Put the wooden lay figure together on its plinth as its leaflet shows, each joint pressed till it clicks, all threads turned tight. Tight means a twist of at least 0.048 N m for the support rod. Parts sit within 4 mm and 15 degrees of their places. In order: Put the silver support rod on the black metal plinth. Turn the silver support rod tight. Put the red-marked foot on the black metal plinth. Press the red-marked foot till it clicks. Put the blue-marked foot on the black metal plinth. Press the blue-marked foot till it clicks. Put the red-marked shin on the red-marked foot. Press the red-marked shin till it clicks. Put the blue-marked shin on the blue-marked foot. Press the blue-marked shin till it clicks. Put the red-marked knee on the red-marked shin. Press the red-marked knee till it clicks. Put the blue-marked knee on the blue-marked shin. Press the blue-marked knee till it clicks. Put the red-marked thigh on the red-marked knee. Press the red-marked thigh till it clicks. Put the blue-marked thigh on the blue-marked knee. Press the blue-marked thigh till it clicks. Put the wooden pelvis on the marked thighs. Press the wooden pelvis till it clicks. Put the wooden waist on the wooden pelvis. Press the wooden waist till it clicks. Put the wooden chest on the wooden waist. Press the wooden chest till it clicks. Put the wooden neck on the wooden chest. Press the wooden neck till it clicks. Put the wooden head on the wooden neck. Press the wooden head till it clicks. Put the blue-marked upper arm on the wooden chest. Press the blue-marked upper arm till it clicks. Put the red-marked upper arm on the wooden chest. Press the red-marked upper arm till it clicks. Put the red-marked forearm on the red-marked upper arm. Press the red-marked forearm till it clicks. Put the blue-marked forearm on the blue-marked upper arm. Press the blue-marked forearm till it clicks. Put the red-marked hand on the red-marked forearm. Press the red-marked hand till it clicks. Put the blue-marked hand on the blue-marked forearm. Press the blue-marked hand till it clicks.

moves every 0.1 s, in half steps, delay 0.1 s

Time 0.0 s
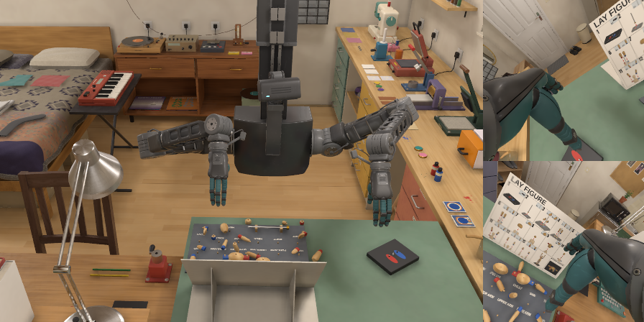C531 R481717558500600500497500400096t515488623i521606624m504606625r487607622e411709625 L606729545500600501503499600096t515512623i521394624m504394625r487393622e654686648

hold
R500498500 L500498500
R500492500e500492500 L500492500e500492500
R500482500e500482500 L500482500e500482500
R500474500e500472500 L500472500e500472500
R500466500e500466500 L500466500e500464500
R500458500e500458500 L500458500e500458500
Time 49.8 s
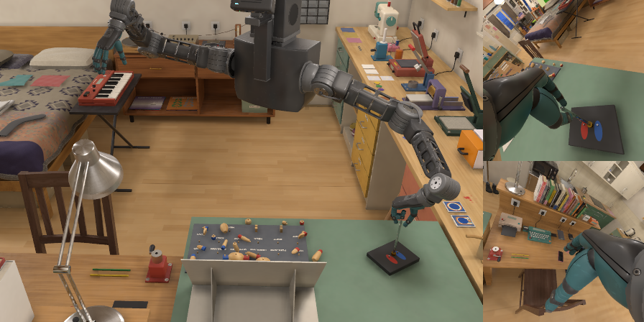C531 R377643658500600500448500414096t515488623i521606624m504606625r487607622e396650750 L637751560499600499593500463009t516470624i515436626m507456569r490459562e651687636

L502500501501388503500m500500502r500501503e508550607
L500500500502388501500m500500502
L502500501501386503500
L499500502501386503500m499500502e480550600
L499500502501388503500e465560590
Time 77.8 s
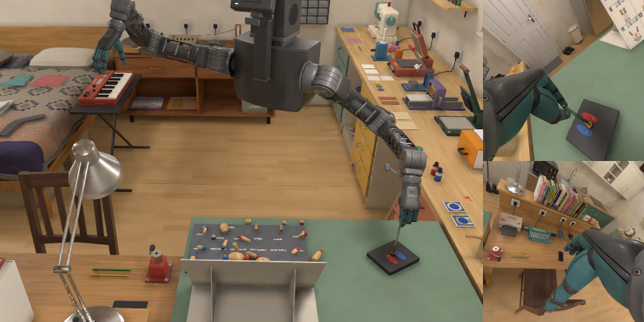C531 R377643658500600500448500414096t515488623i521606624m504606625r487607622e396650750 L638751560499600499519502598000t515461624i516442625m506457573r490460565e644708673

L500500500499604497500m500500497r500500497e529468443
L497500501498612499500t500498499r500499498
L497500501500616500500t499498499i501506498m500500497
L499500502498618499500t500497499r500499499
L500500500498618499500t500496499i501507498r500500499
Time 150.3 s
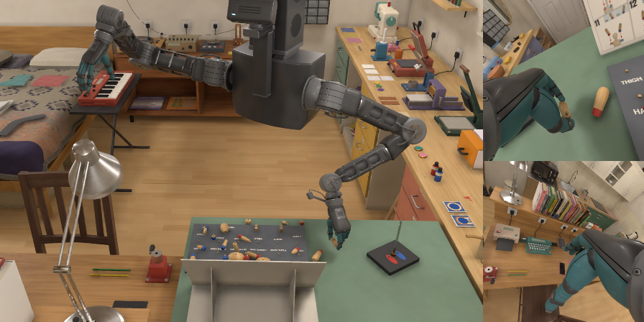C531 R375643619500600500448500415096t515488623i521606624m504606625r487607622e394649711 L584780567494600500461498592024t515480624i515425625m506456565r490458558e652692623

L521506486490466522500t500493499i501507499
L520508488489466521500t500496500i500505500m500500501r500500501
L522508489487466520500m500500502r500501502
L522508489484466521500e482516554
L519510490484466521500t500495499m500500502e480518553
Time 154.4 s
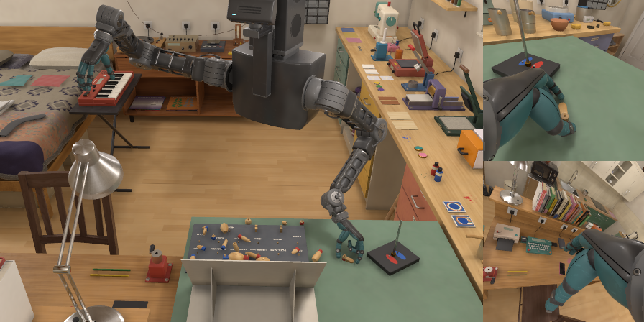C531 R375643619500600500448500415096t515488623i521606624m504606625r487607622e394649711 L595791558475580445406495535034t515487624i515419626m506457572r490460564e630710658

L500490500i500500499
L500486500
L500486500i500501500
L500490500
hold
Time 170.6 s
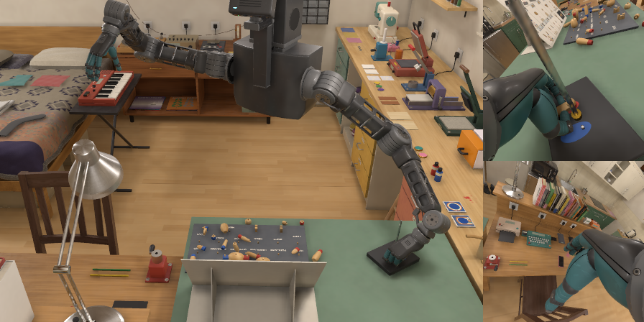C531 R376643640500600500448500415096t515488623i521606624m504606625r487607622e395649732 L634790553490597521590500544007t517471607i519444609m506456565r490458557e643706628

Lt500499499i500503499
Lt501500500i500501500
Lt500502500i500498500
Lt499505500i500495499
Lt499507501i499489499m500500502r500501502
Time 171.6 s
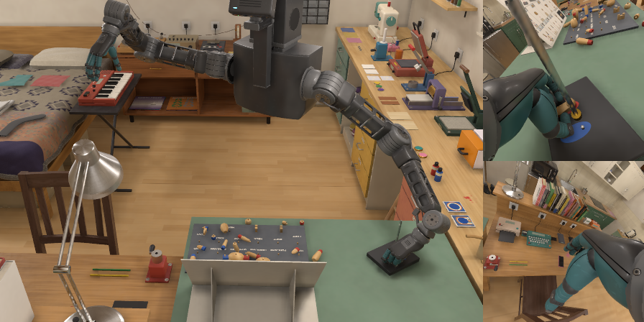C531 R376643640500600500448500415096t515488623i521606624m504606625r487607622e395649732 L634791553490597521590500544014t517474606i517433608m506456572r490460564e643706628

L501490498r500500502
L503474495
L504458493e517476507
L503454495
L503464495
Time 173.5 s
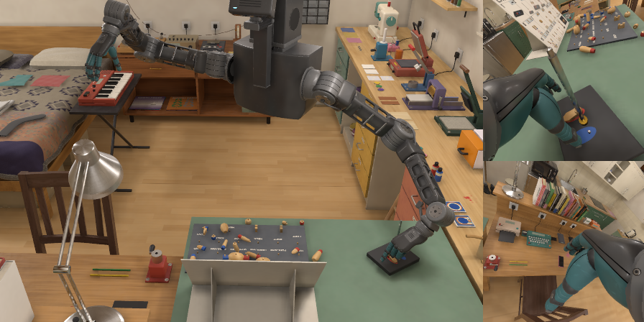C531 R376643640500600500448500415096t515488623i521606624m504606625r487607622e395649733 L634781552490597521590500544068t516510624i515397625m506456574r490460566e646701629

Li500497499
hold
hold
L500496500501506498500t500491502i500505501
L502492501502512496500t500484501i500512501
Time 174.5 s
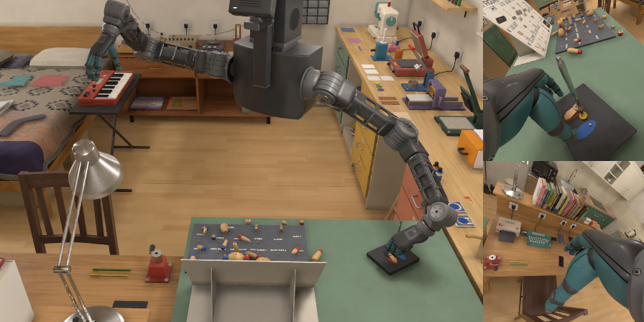C531 R376643640500600500448500415096t515488623i521606624m504606625r487607622e395649732 L637777553501597524598494520050t515498624i515409625m506456574r490460566e647696622

L519488508503540490500t500499500i500501500m500500501r500501500
L518494510502540492500t500502500m500500501
L516500509500538491500r500500501e503478477
L512504507499528493500
L507506504501520494500
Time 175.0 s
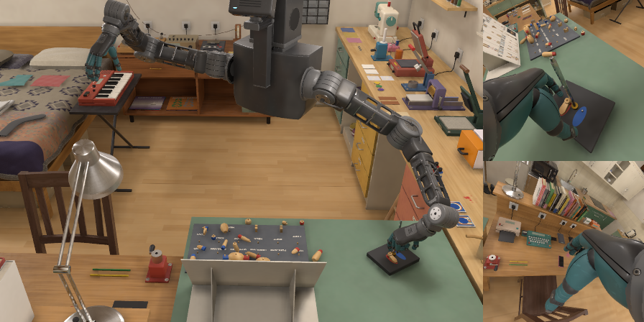C531 R376643640500600500448500415096t515488623i521606624m504606625r487607622e395649732 L642776555517596522598486486047t515495624i515410625m506456574r490460566e648691617

L504504502
hold
hold
hold
hold
hold
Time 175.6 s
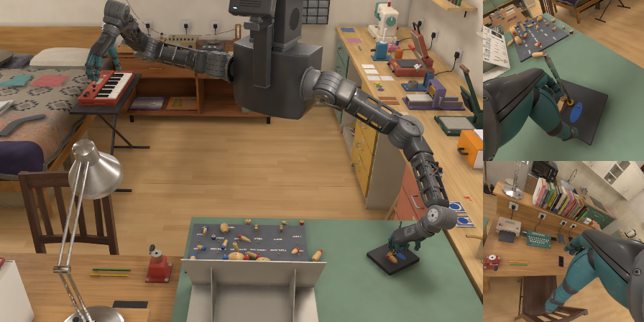C531 R376643640500600500448500415096t515488623i521606624m504606625r487607622e395649732 L643776555520596522597484480047t515496624i515410625m506456575r490460566e648691616

L500504500
L498508499
L498510499
L500510500500502500500
L500510500
L500510500
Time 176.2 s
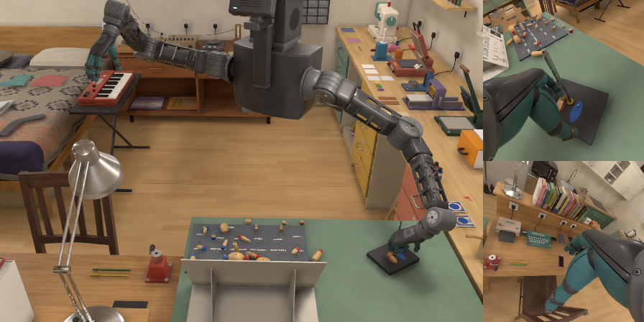C531 R376643640500600500448500415096t515488623i521606624m504606625r487607622e395649732 L643779555520596521597484479047t515496624i515410625m506456575r490460566e647692615

L498510499
L500512500
L499516502
L500518504i499500500
L500522504
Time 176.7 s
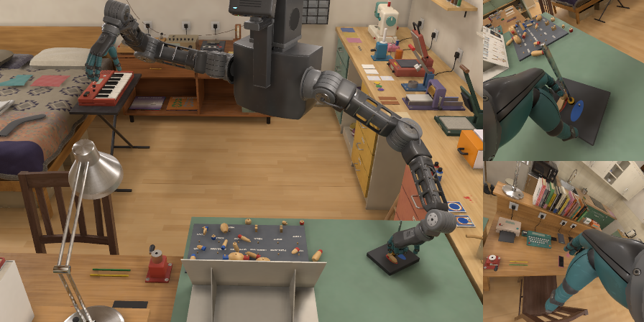C531 R376643640500600500448500415096t515488623i521606624m504606625r487607622e395649733 L642780554519596521597486479047t515496624i516410625m506456575r490460566e646693614

L500524504i498500500
L499502502500500500500
L502500505499500497500i497499501
L501502503498498495500i497499501
Li498499500
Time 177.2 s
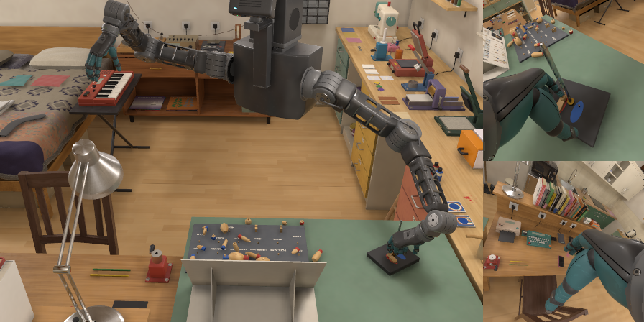C531 R376643640500600500448500415096t515488623i521606624m504606625r487607622e395649732 L642780555518596522597486479047t515496624i515410626m506456575r490460566e646694614

hold
hold
L502496501500500496500t500495500i500503500
L500490500i501504500
Li501504500
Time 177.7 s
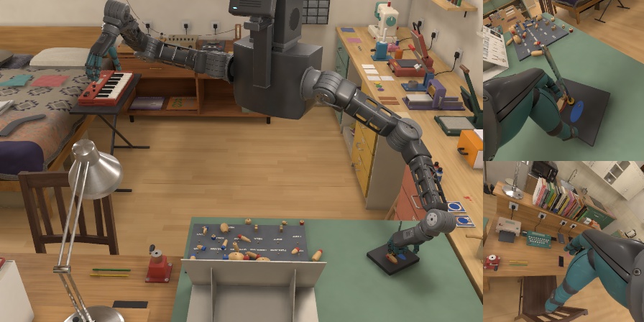C531 R376643640500600500448500415096t515488623i521606624m504606625r487607622e395649732 L642779555520595522597484479043t516493624i514413625m506456575r490460566e646693615

L498496499t499500500i501500500
Lt500495500i501505500m500500498r500500499
Lt500501500i501500500m500500499r501500500
Lt500496500i500505500r500500499
Lt500501500i499500500m500500501r500500501 B497499495
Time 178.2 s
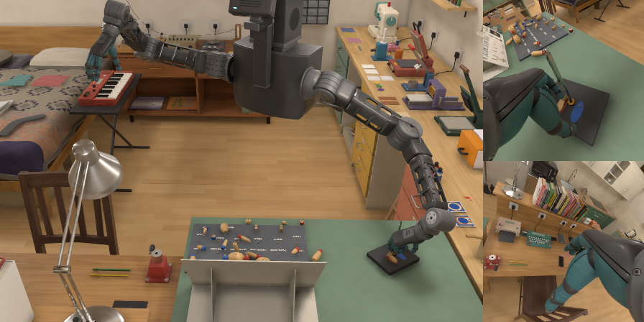C531 R376643640500600500448500415096t515488623i521606624m504606625r487607622e395649732 L642778555520595522597484479039t515490624i515416625m506456573r490460566e647692615

B490495482
Lt500501500i500499500 B481489463
B472483447
B467480437
B468478436
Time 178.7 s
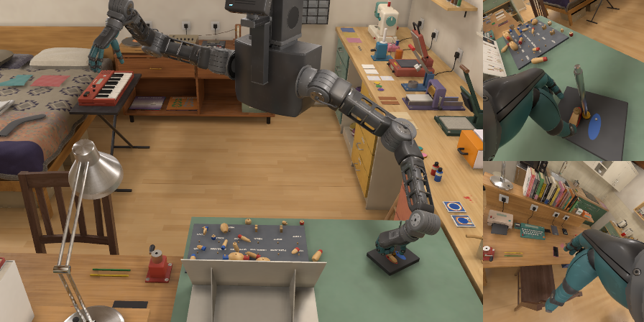C531 R372643673500600500437500423096t515488623i521606624m504606625r487607622e403649762 L624778553523595519593484467038t515490624i515417625m506456574r490460566e637692611

B473479443
B481484458
B490491478
hold
hold
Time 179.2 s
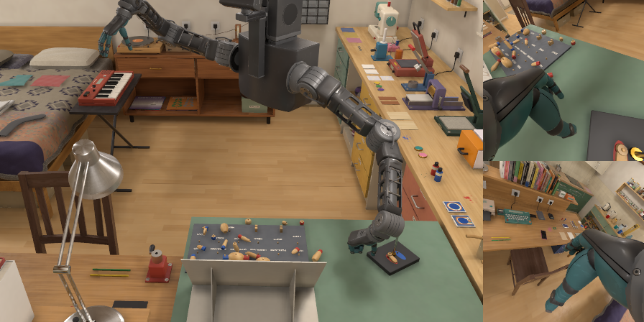C531 R370643705500600500428500431096t515488623i521606624m504606625r487607622e413649789 L605778553525595516588484455038t515490624i515417625m506456574r490460566e625692610

hold
hold
hold
L495484502497496501500
L485466506492492502500
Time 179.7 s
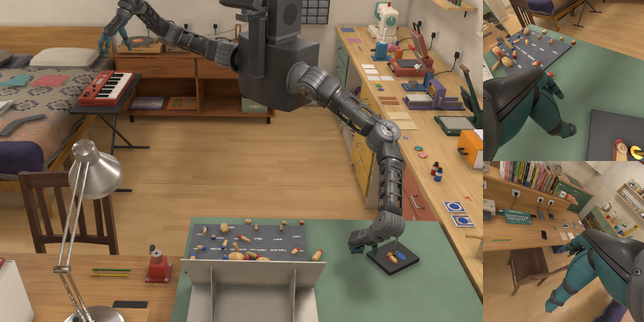C531 R370643704500600500428500431096t515488623i521606624m504606625r487607622e413649788 L605777553525596516589484456038t515490624i515417625m506456574r490460566e626692610

L463448514485486506500
L440442522482478508500
L417444528479472509500
L403456532477470508500
L392468535478468506500e508542573
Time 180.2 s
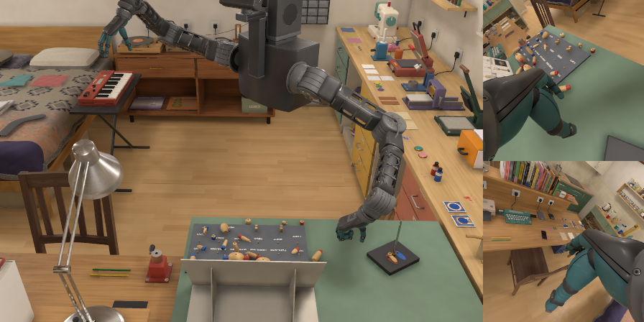C531 R370643704500600500428500431096t515488623i521606624m504606625r487607622e413649788 L589765558518598504596484477038t515490624i515417625m506456574r490460566e635693626

L390476536478466506500e499546565
L388480535479466505500e496538550
L388486535480466503500
L387490537481466501500
L384492537481466501500
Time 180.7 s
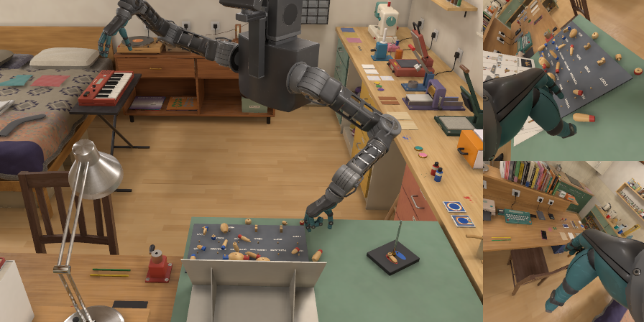C531 R370643704500600500428500431096t515488623i521606624m504606625r487607622e413649788 L561760567516598491598484509038t515490624i515417625m506456574r490460566e635701637

L385494536482464499500
L385496536484464500500e458552489
L385500536482464499500e441566486
L385502536483464498500e424578484
L384504533484464496500e404584484
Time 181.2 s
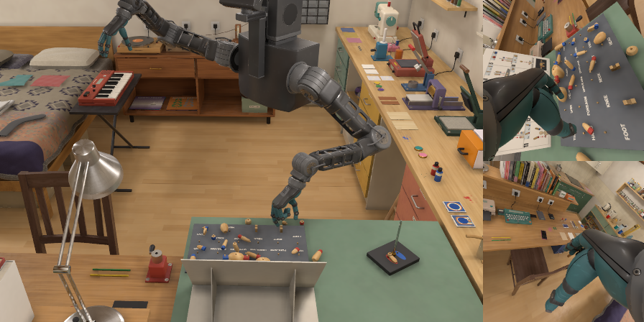C531 R370643704500600500428500431096t515488623i521606624m504606625r487607622e413649788 L532759576522596482591487540038t515490624i515417625m506456574r490460566e623715634

L385504531482464495500
L384508533482464495500
L385512536483464493500
L383514535484464491500
L383516535483464489500
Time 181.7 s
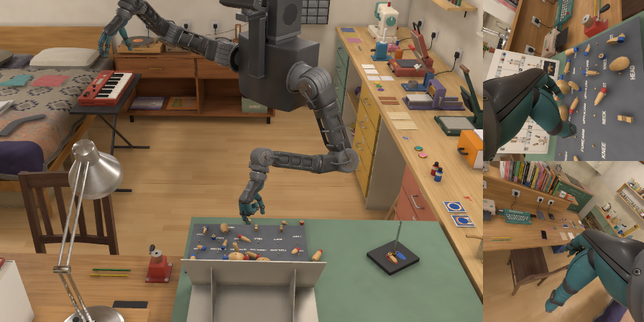C531 R370643704500600500428500431096t515488623i521606624m504606625r487607622e413649788 L503761584534592478572490568038t515490624i515417625m506456574r490460566e590734634

L385520536483466489500
L385524536483466489500e353514507
L389530533483466486500e354498505
L391534530482468483500e353486511
L399542532484470484500e358474519
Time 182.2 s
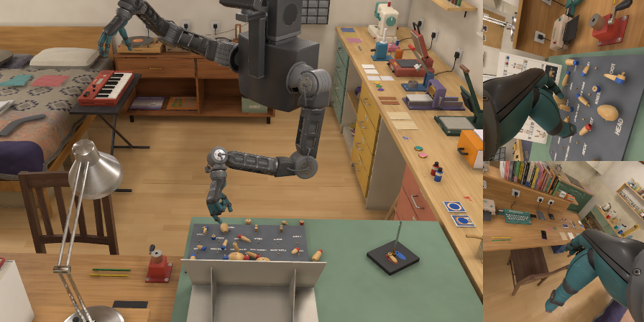C531 R370643704500600500428500431096t515488623i521606624m504606625r487607622e413649788 L475768593551583478547495588038t515490624i515417625m506456574r490460566e552737637

L409550530485472485500e368460504
L428556525488476484500e385448490
L447558514490478485500e397444490
L472550510492484489500e424454498
L488536505495490493500e454470500
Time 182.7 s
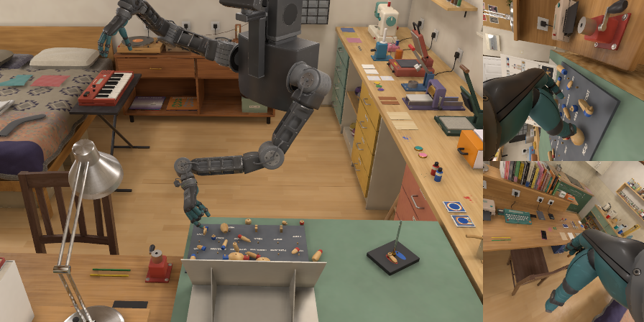C531 R370643704500600500428500431096t515488623i521606624m504606625r487607622e413649788 L459780598566573481528500596038t515490624i515417625m506456574r490460566e523725637

L499520502
L500508500500498500500
L500502500
hold
hold
hold
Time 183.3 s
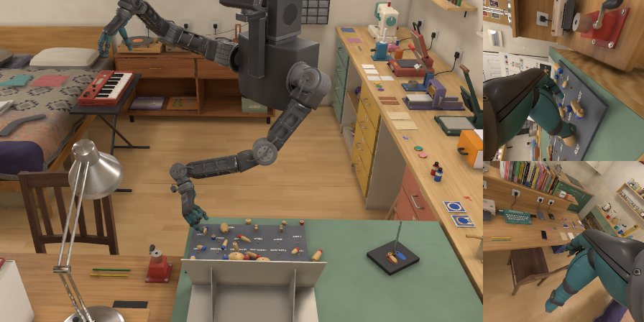C531 R370643704500600500428500431096t515488623i521606624m504606625r487607622e413649788 L459783599567572482526501597038t515490624i515417625m506456574r490460566e520723637

hold
L501504498
L501508498
L501512498498500499500e495494493
L501512498e493492492
L502512496e495494493
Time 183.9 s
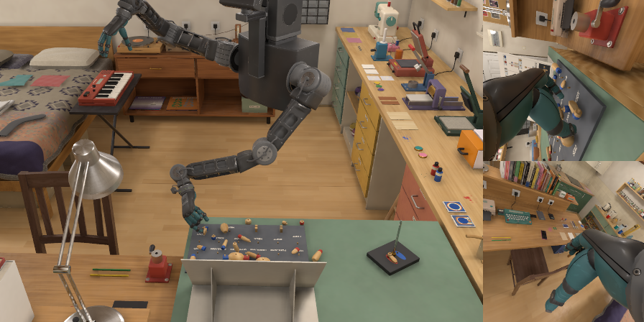C531 R370643704500600500428500431096t515488623i521606624m504606625r487607622e413649788 L459785598567572481526502597038t515490624i515417625m506456574r490460566e520722636

L501512498500498500500e495494497
L501512498e493494496
L501512498e493494496
L501512498e495494497
L502512496498500499500e495494497
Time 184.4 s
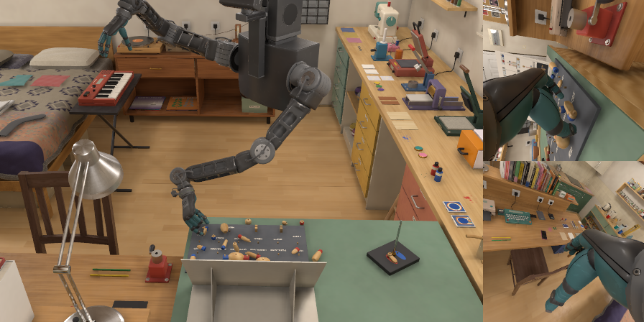C531 R370643704500600500428500431096t515488623i521606624m504606625r487607622e413649788 L459788598568571482525502597038t515490624i515417625m506456574r490460566e518721635

L501510498e492494498
L500512500500500500500e494494499
hold
hold
hold
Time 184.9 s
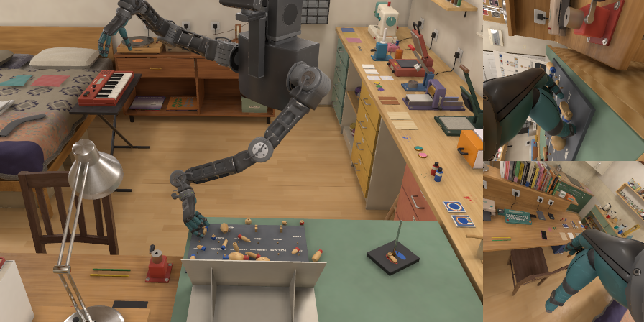C531 R370643704500600500428500431096t515488623i521606624m504606625r487607622e413649788 L459790598568571481525502597038t514490624i515417625m506456574r490460566e517719635

L501500498
hold
hold
Lt501500500
hold
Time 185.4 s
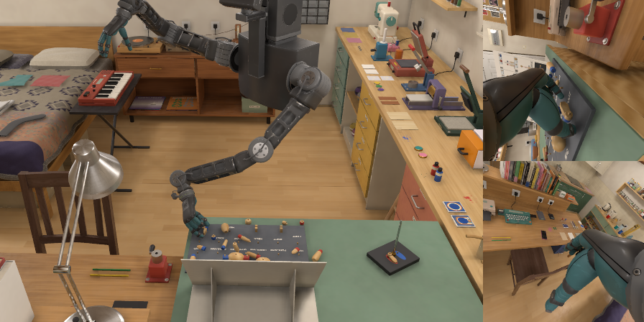C531 R370643704500600500428500431096t515488623i521606624m504606625r487607622e413649788 L459790597568571481525502597039t514490624i515417625m506456574r490460566e517719635

hold
Lt501495500i500505500
hold
Li500505500
Lt501496500i500505500
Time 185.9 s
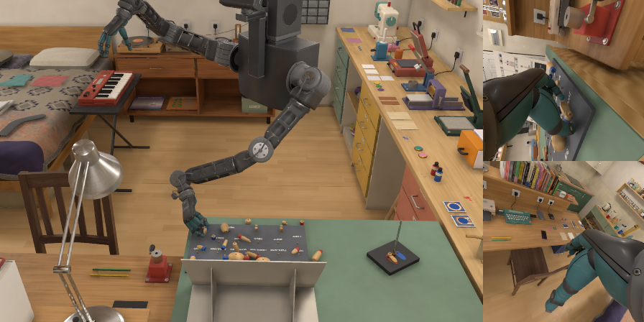C531 R370643704500600500428500431096t515488623i521606624m504606625r487607622e413649788 L459790597568571481525502597033t515487624i515421625m506456574r490460566e517719635

Li500505500
Lt501496500i500505500
Lt501496500i500505500
Lt501496500i500505500
Lt501499500i500502500
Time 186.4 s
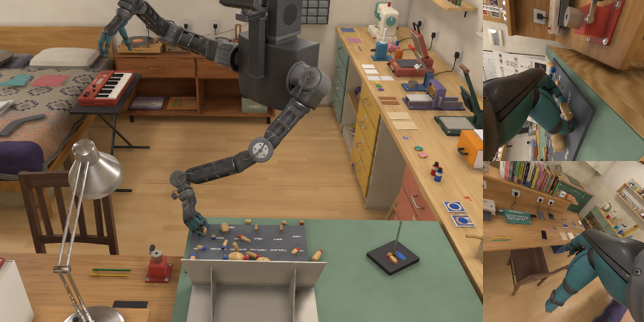C531 R370643704500600500428500431096t515488623i521606624m504606625r487607622e413649788 L459790597568571481525502597027t515484624i515427626m506456574r490460566e517719635

Lt501494499i501505499m500500499r500500498
Lt501492499i501507498m500500497r500500497
L500494500t501493499
L500488500i500506499m500500497r500500497
L501474498t500493499i500507499m500500497r500500497e510500478
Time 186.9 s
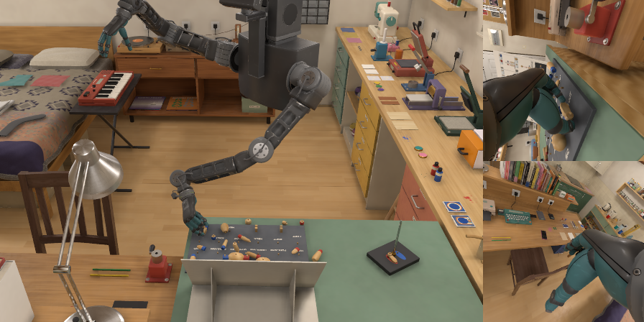C531 R370643704500600500428500431096t515488623i521606624m504606625r487607622e413649788 L459789597568571481525502597026t515483624i515428625m506456571r490460563e517720634

L500464500t500492499m500500497e513498468
L501462498i501508499m500500497r500500497e511496467
L502468501m500500497e506498476
L502482501m500500497r500499498
L500492500t500494499i501507499r500499498
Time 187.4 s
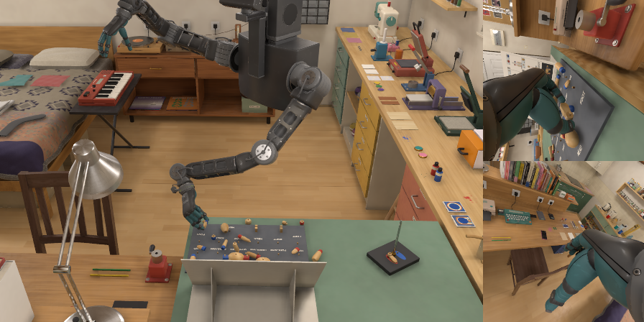C531 R370643704500600500428500431096t515488623i521606624m504606625r487607622e413649788 L459781597567571481525502597026t515483624i515428625m506456566r490459559e520719628

Lt500496500i500505500r500499499
Lm500500501r500499501
Lt500495500i500505499m500500502r500500502
L500494491502500501500
L504480480504500505500e515494467
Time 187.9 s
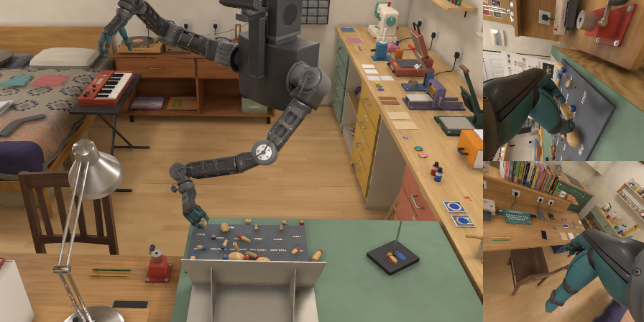C531 R370643704500600500428500431096t515488623i521606624m504606625r487607622e413649788 L459781597568571482525502597026t515483625i515428626m506456567r490458560e520719627

L516464461510500510500e542498439
L537452445516502516500e574504422
L564450437521502516500e603512419
L587458440523502517500e623512428
L603470449524502518500t499494499
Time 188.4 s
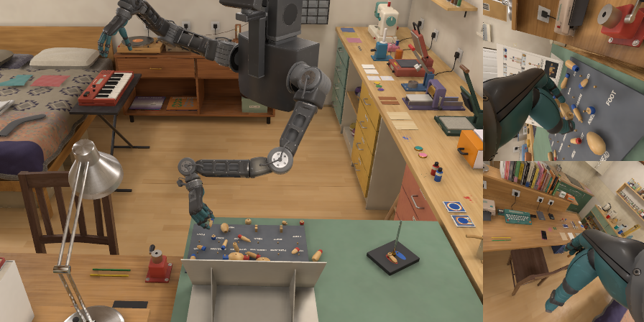C531 R370643704500600500428500431096t515488623i521606624m504606625r487607622e413649788 L471770585558581491527491596026t515483625i515428625m506456567r490459560e540721610

L611480458524502518500t499493499i501506499
L615488464525502516500t499492499i501508499m500500499r500500499
L617496468525502516500t500492499r500499498
L618500471524500518500m500499498
L620504476523498517500t501491499i501509499e642466490
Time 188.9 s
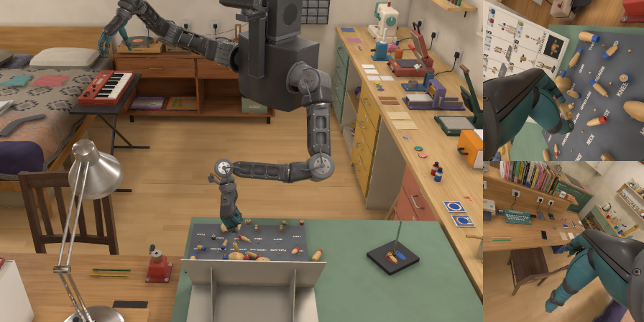C531 R370643704500600500428500431096t515488623i521606624m504606625r487607622e413649788 L499768576545589509531475592017t514477624i516434625m506456566r490458558e576720603

L619506478522496519500t501495499i500505499m500499498r500500499
L616510479522496519500t501499501i500501501m500501509r500502508e634450509
L577506487513496514500t500499501i499501501e585468514
Lt500499501i500501501e534486509
Lt500496500i500504500
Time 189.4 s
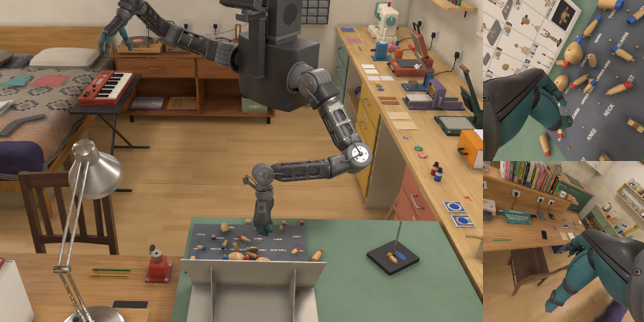C531 R370643704500600500428500431096t515488623i521606624m504606625r487607622e413649788 L520769573533592523532467589012t515474624i515437626m506457574r490460566e602711604

Lt500495500i500505500
R500500500 L500500500500500500500t500495500i500505500
Lt500496500i501505500
Lt500496500i501505500
Lt500496500i501505500
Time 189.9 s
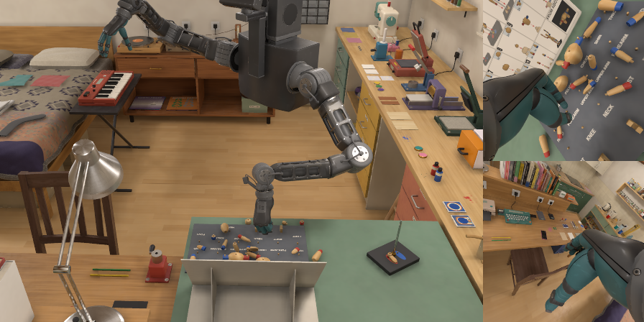C531 R370643704500600500428500431096t515488623i521606624m504606625r487607622e413649788 L520769573532592522532467589002t515467624i516444626m506457574r490460566e602711604

Lt500496500i500505500
Lt500496500
Lt500504500i499496500
L500494500499504502500t500517500i498476500
L498490499500512504500t500527500i499469500
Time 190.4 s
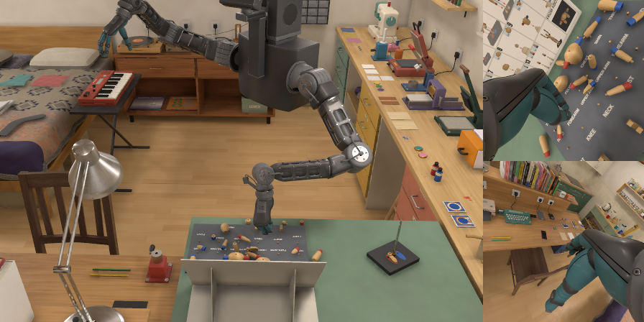C531 R370643704500600500428500431096t515488623i521606624m504606625r487607622e413649788 L520769573532592522533467588004t515468624i516442626m506457574r490460566e602711604

L494486499498520508500t500522500i499474499
L488486498498528512500
L483492498499534515500
L482502495500536516500
L480510496500536516500
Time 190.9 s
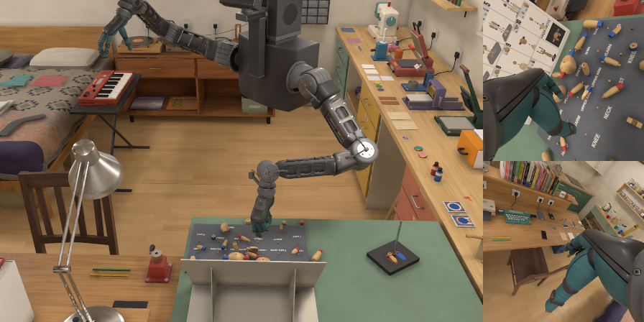C531 R370643704500600500428500431096t515488623i521606624m504606625r487607622e413649788 L517767572527595514557473578038t515490624i515417625m506456574r490460566e607706603

L482514495500536516500
L484516496502536517500
L486518497505538516500
L486518497506538515500
L487520495506536515500
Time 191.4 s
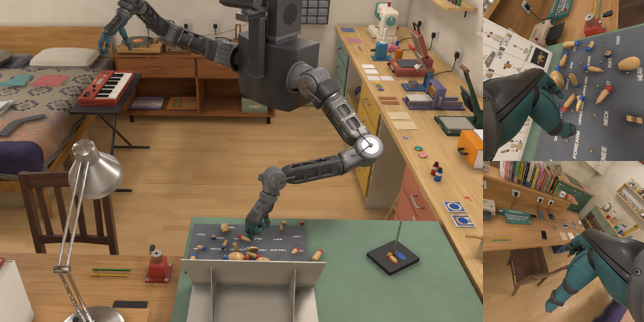C531 R370643704500600500428500431096t515488623i521606624m504606625r487607622e413649788 L512771571517598509582480554039t515490624i515416625m506456574r490460566e610702602

L487520495506536515500
L488520496509536514500
L488518496509536512500
L487520495509536512500
L488522496509536512500
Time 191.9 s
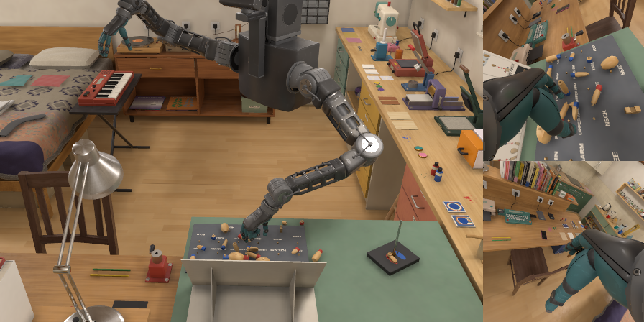C531 R370643704500600500428500431096t515488623i521606624m504606625r487607622e413649788 L509776570509599512596488525039t515490624i515416625m506456574r490460566e609701600

L490522497512536511500
L491520495512538511500
L490522497511538508500
L492522498511536508500
L495520497512534507500
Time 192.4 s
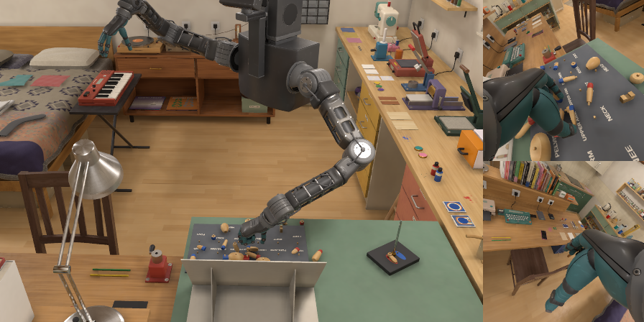C531 R370643704500600500428500431096t515488623i521606624m504606625r487607622e413649788 L506781569506598520600496492039t515490624i515416625m506456574r490460566e600707599

L497516496509528505500
L498512499505518503500
L500506500504510502500
hold
L500500500
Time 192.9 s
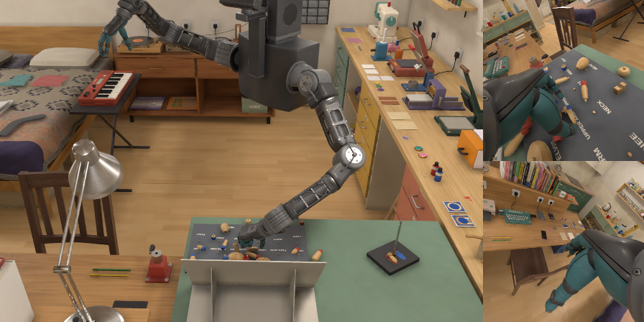C531 R370643704500600500428500431096t515488623i521606624m504606625r487607622e413649788 L506784569506597524597500478039t515490624i515416625m506456574r490460566e594710599

hold
hold
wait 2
L500504500
L502510501
L501512503503500499500
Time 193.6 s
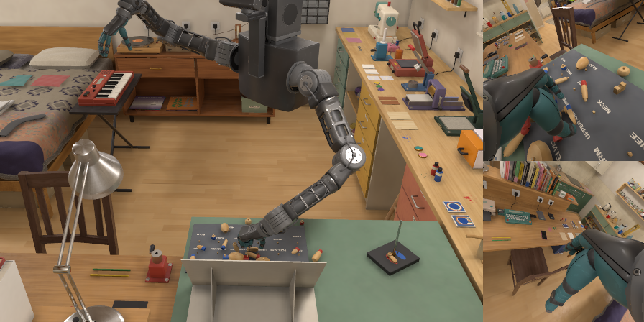C531 R370643704500600500428500431096t515488623i521606624m504606625r487607622e413649788 L506785569506597524597500478039t515490624i515416625m506456574r490460566e594710599

L503512504
L502512501502500501500
L504514502502500501500
L504512502
L502510501
